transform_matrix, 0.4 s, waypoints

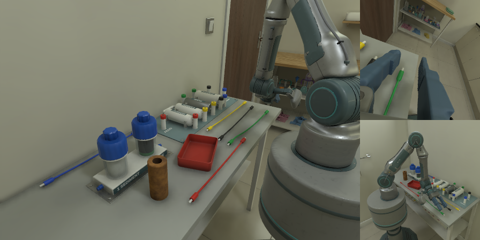R 408 -295 85, 23 -84 -50, -93 -34 14, 45. Base. Camera -206 664 508, 75 -48 -46, -54 -84 0
matrix: 0.289 -0.930 0.229 0.408 -0.431 -0.339 -0.836 -0.295 0.855 0.143 -0.499 0.085; gripper: 0.045
base: 0.000 0.000 0.000

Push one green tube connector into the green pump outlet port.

matrix: 0.285 -0.933 0.221 0.417 -0.435 -0.331 -0.837 -0.286 0.854 0.143 -0.500 0.065; gripper: 0.024
